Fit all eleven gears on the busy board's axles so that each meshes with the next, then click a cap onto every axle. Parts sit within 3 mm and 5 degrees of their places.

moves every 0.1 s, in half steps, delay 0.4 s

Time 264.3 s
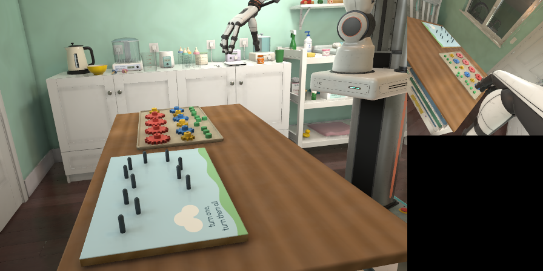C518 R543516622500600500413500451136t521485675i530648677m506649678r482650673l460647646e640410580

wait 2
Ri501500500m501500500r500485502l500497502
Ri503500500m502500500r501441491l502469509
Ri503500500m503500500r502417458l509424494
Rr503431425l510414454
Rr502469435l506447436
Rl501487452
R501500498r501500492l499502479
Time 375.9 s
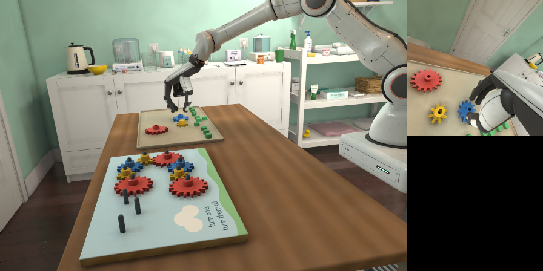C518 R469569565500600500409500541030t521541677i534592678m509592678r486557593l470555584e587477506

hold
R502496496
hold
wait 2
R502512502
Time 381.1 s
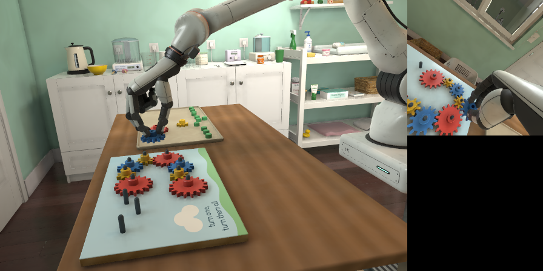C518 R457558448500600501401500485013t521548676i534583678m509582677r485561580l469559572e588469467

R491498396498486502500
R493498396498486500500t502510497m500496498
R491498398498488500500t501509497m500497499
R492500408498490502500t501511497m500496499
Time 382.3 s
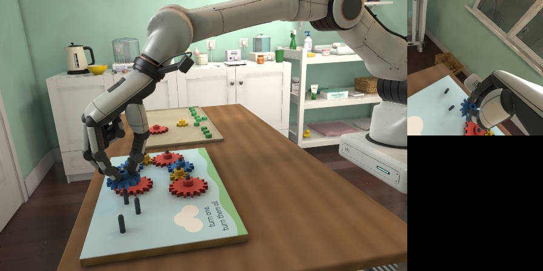C518 R451560391500600501407501462013t521548676i534583678m509582677r485561580l469559572e576487447

R500498502
hold
hold
hold
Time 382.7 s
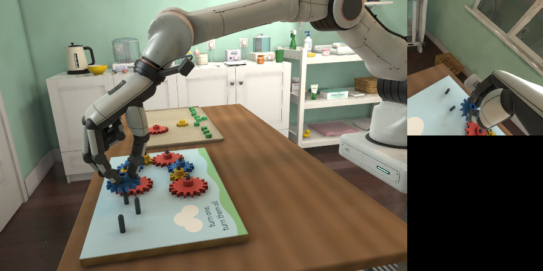C518 R452561391500600500407500462013t521548677i534583678m509582677r485561580l469559572e576487447

hold
R502496504
R502496506
hold
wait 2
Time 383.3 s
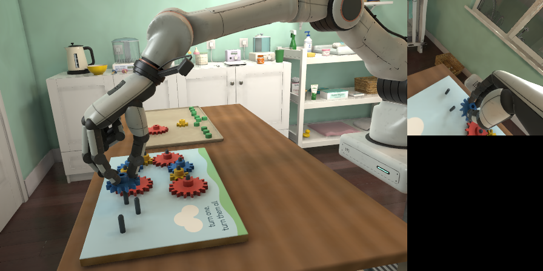C518 R451561391500600500407500462013t521548677i534583678m509582678r485561580l469559572e576487447

R500504504498508500500
R500508508496516502500
R502510506t502510497
R502508502498504500500t502511496i498493497m500496498
R502510502t502510497m500497498
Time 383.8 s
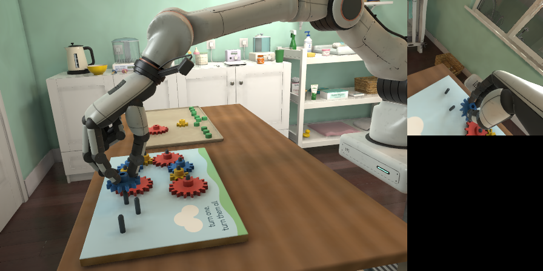C518 R451561392500600500407500463013t521548677i534583678m509582678r485561580l469559572e576487447

R502512502t502509498i499494498m500497499
R502514502
R502518502
R502522502
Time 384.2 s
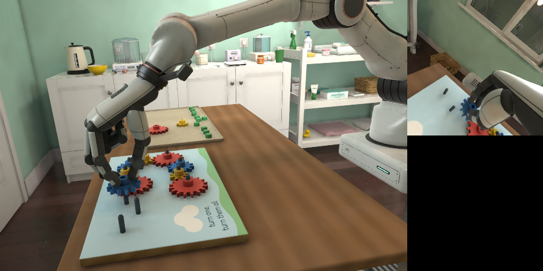C518 R451563392500600498405499470013t521548676i534583678m509582677r485561580l469559572e577486447

R500520502
R500516502
R502512502
R502510502
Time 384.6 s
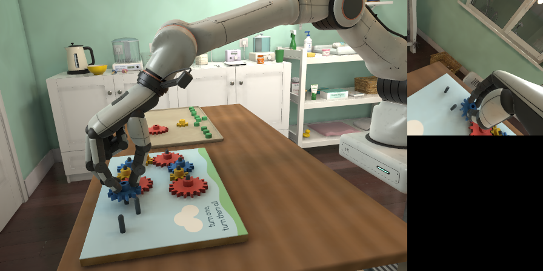C518 R451567392500600498405499470013t522548677i534583678m509583678r485561580l469559572e576487447

R502506500
hold
R502498502i498493498
hold
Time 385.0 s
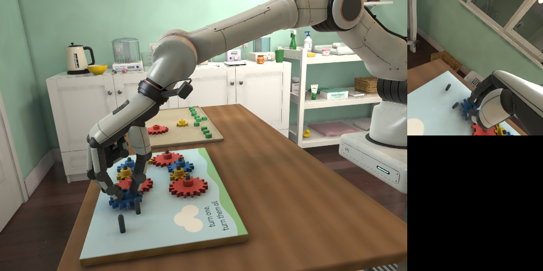C518 R451571392500600498405499469013t522548677i534583678m509582678r485561580l469559572e576488447

hold
Rt501504499i500497499m500499499
Rt500501500i501500500m500499500
Rt500499500i500501500m500501500
Rt500498500i500502500m500502500
Rt500498500i499502500m500503500
Rt500497500i500503500m500503500
Rt500493500i500508500m500508500r500500504l501498504
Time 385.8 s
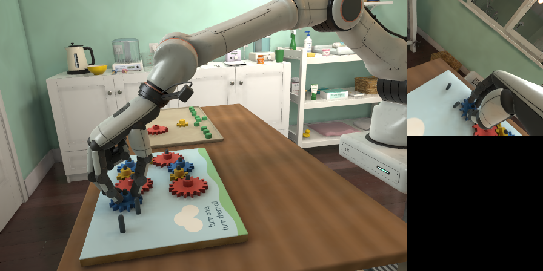C518 R451572392500600498405499469016t522547677i534584678m509583678r485561580l469559572e576488447

Rt500492499i500509499r500499506l500498504
Rt500493499i499508499m500504500r501495507l501497508
Rt500495500i500502500r500498507l500499505
R500488502t500501501i500498501r500501505l501500504
R500472502t500503501r500501505l501500502
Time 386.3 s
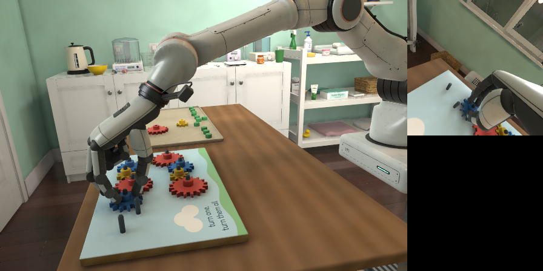C518 R451572392500600498405499469026t521542677i534590678m509590678r485560582l469558574e576488447

R503456514t500505500i500499500m500498500r500499504l501499503
R506446536500502500500t501511498i499496499m500496499r500499499l501500500
R511456564500504500500t500501500i500499500m500501501r500499501l500500502
R512474590500506500500
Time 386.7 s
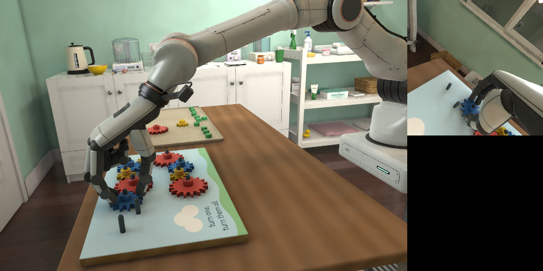C518 R451571392500600498405499469034t521538677i534593678m509592678r486559590l469556581e576487447

R515492603502508500500m500503501
R515498609502508498500i500501500
R517498607500508498500t500499500
R515498607500508498500
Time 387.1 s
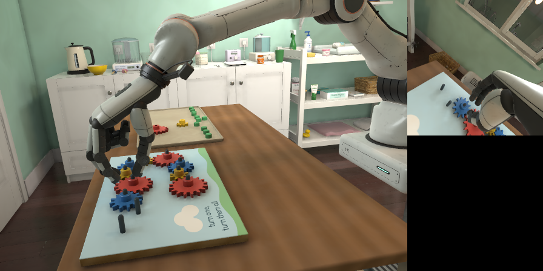C518 R452562402499600498404498471025t522544676i533591678m509591678r486557592l470556583e581479453

R515498607502508498500
R517498607502508498500
R517498607502508500500
R515498607502510500500
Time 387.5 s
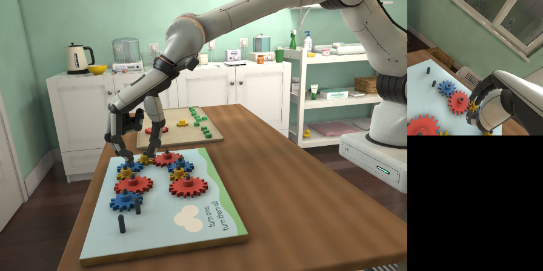C518 R456561425499600498403498477030t521541677i534592678m509592678r486557593l469556584e586472462

R515498605502510498500
R515498607502508498500
R515498607502508498500
R515498605502510500500
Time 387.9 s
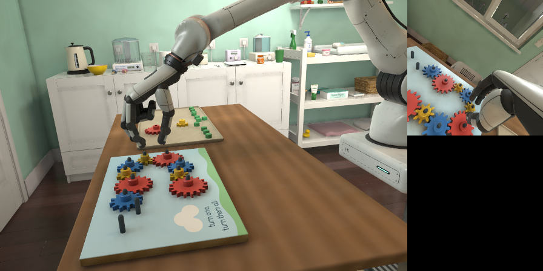C518 R459561448499600498401499484030t521541677i534592678m509592678r486557593l469556584e591467470

R517498605502510500500
R517500605502510498500
R515498605500510498500
R515498605502508500500
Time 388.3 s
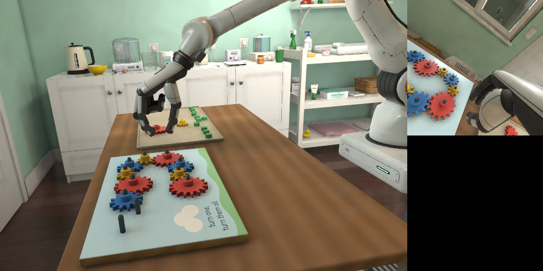C518 R462561472499600499400499490030t521541677i534592678m509592678r486557593l469556584e594465477

R515498605502508500500
R517498605502510500500
R517498605502508500500
R515498605502508500500
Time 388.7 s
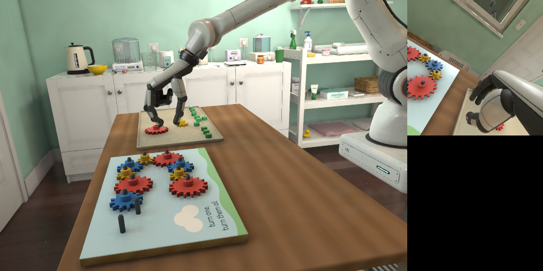C518 R465561495500600499400500498030t521541677i534592678m509592678r486557593l469556584e595464484

R515502605502508500500
R515506601502508500500
R514514587502506500500
R511526566500506500500
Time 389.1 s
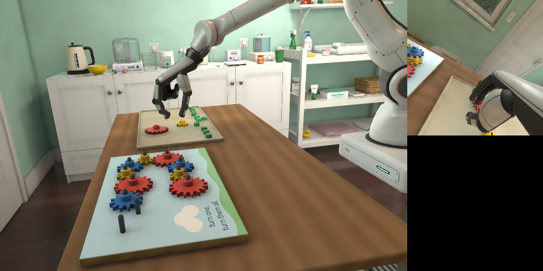C518 R469561518500600499400500504030t521541677i534592678m509592678r486557593l469556584e595466491

R508530540
R505526516502502500500
R502516502
hold
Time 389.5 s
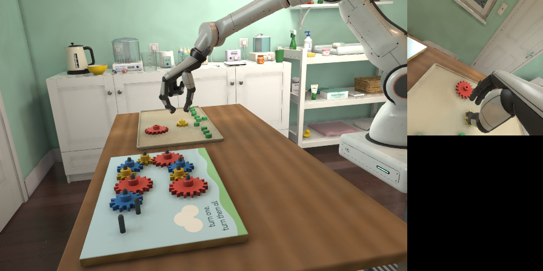C518 R472564539500600499400500509030t521541677i534592678m509592678r486557593l469556584e593469499

hold
hold
hold
hold
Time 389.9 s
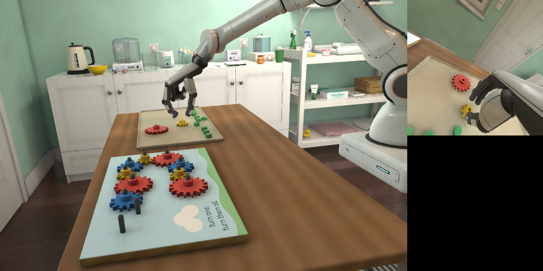C518 R472569543500600500401500510030t521541677i534592678m509592678r486557593l469556584e592470500

R502498496
hold
hold
hold
R502512502
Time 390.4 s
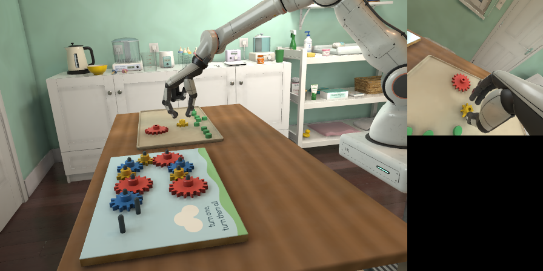C518 R472569542500600500401500510030t521541677i534592678m509592678r486557593l469556584e592470500

R504524506500500502500
R504526504
R502516500
R502508500
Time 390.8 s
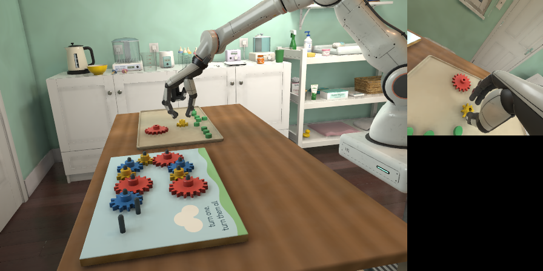C518 R472570542500600500401500510030t521541677i534592678m509592678r486557593l469556584e592471500

R502504500
hold
hold
hold
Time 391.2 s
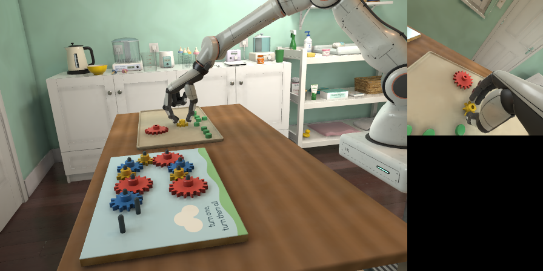C518 R472575543499600500401499510030t521541677i534592678m509592678r486557593l469556584e591472501

Rt500505500i500494500m500494500
hold
Rt500505500i500494500m500494500
Rt500504500i500494500m500494500
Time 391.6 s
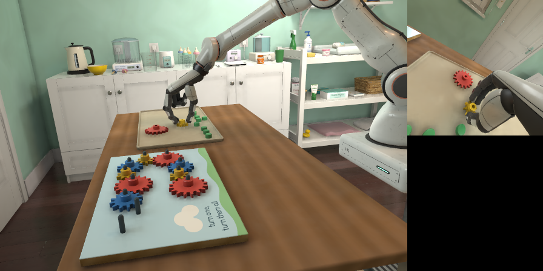C518 R472575543499600500401499510030t521541677i534592678m509592678r486557593l469556584e591472501

Rt500501500i500499500m500494500
Rt500499500m500494500
Rt500504499i500497499m500498499
Rt501511497i499494498m500498497r500501497l501500498
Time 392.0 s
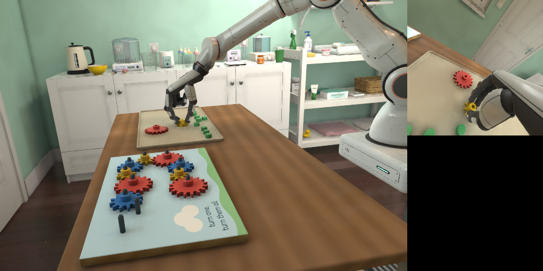C518 R472575543499600500401499510018t521546677i534585679m509585678r486557593l469556584e591472501

Rm500498498r500500496l501501496
Rt500508498i499496499r500500496
R502488500t500509498m500496499r500500496l501501496
R502472500t500510497i499495499m500495498r500500496l501501497
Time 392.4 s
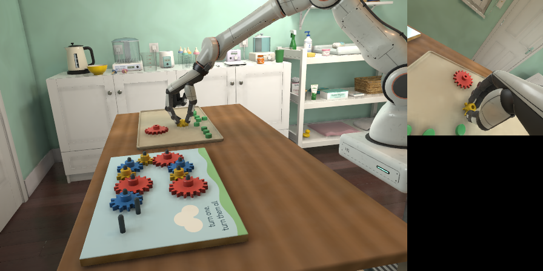C518 R472575543499600500401499510015t522547677i534583678m509582678r486557593l469556584e591472501

R502450494i499494498r500501496l501501497
R501432482r500501496l500501497
R498432456500498500500t501511497r500501496l500501497
R494444426500494500500t501512497i499494498r499501496l500501497
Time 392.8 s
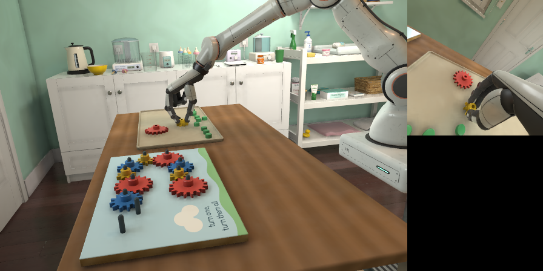C518 R472573543499600500401499510014t522548676i534583678m509583678r486557587l470557578e592471500

R495466402500492498500t501514496i499493498m499494497r499501497l500501497
R495482394500494498500r499502498
R493492394500494500500t501514496m499493497r500502498
R493496392500492500500l500500499
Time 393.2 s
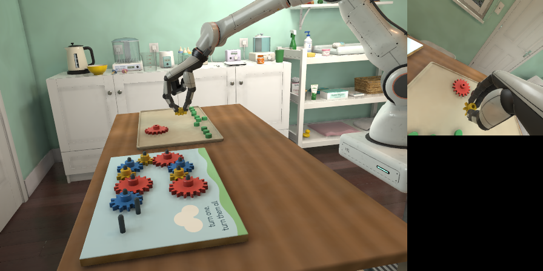C518 R471560534499600500400499509013t521548676i534583678m509582678r486558582l470559575e596466495

R495498392500492500500r500502499
R495498392500492500500
R495498392498492500500
R493498394498492500500
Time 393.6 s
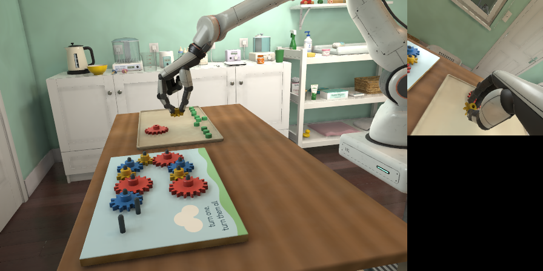C518 R470558511499600500400499504012t522548676i534582678m508582678r486560580l469559572e598463487

R493498394498492500500
R495498392498492500500
R495498394500492500500
R493498394500492500500
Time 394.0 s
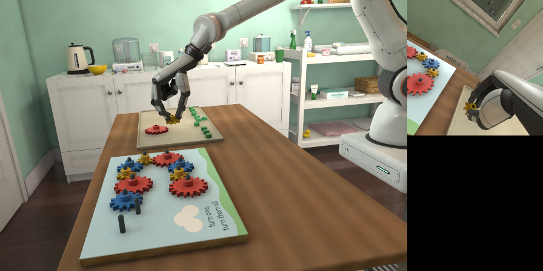C518 R468558487499600501400499498012t522549676i534582678m508582678r486561579l469559572e599462480

R493498394498492500500
R493498394498492500500
R495498394498492500500
R495498394498492500500
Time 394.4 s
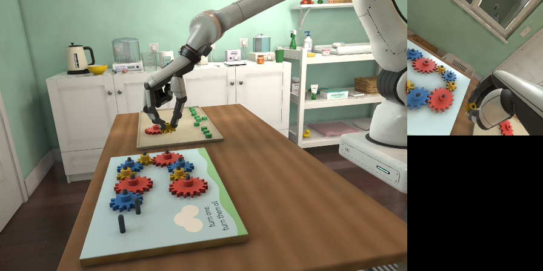C518 R466558464500600501400500492012t522549676i534582678m508582678r486561579l469559572e597462473

R495498394498490500500
R493498394498490502500
R493498396498492502500
R493498396500494500500
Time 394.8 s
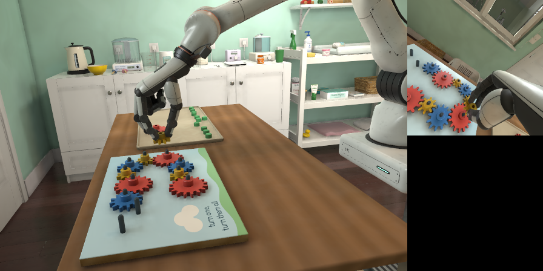C518 R464558440500600501401500486012t522549676i534582678m508582678r486561579l469559572e594465466

R493498394498494500500
R495498394498492502500
R495498398498492502500i498492497m500494498
R493498398498494500500
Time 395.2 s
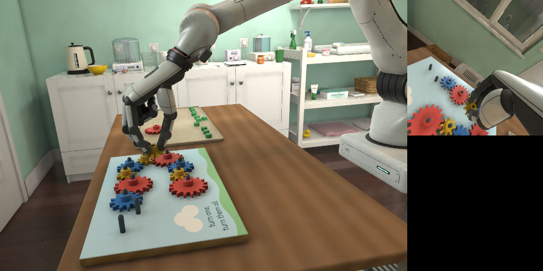C518 R462558417500600501402501480012t522549676i534582678m508582678r486561579l469559572e590469458

R494500410498494500500
R496504426
R498508450498498502500
R499512472498498502500
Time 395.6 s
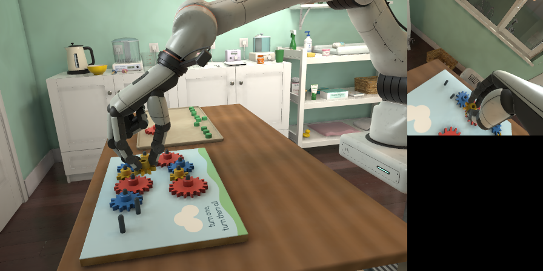C518 R460558394501600501403501475012t521548676i534582678m509582678r486561579l469559572e585477448

R500510490
hold
hold
hold
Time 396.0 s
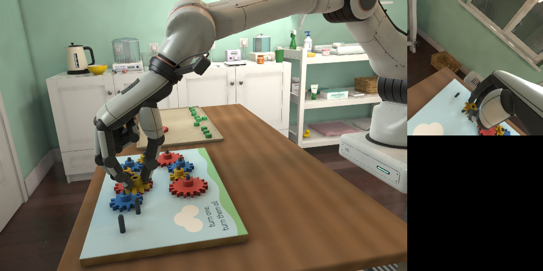C518 R460560382501600501404501473012t521548676i534582678m509582678r486561579l469559572e581483442

hold
hold
R500496506
hold
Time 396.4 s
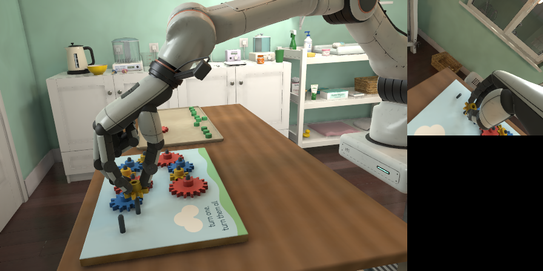C518 R460561381500600500404500473012t521548676i534582678m509582678r486561579l469559572e581483442

hold
hold
R504504504498492504500
R504508508494486508500
R504510508
